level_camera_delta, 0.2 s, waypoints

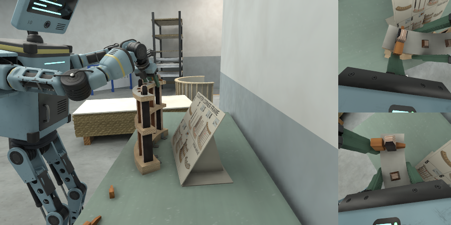R -92 167 1135, 27 82 51, 89 -1 -45, 56. L -98 162 1207, 44 84 -32, -58 0 -81, 0. Base. Camera 471, -1 27 96, 100 2 0

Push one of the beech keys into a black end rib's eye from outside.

R497501504500498501490 L497491502498500497500 B500500500
